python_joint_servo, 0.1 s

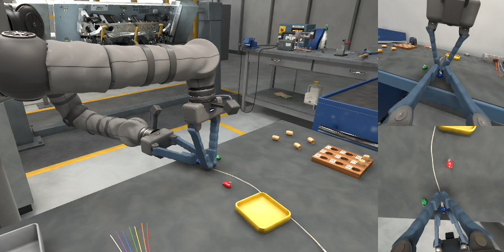R joints 82 -15 -88 39 -138 103 51, 634 116 15, 12 -7 -99, -48 -88 0, 0. L joints 0 25 -20 108 -152 9 -9, 595 136 17, 89 -45 0, -45 -89 0, 14. Camera 711 -444 359, -20 90 -40, 98 22 0
right.servo_j([1.431, -0.260, -1.544, 0.679, -2.405, 1.795, 0.892])
right.gripper.move(0.000)
left.servo_j([-0.007, 0.428, -0.357, 1.889, -2.658, 0.160, -0.161])
left.gripper.move(0.014)

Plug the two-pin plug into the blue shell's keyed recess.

right.servo_j([1.431, -0.275, -1.549, 0.653, -2.402, 1.801, 0.882])
right.gripper.move(0.005)
left.gripper.move(0.005)
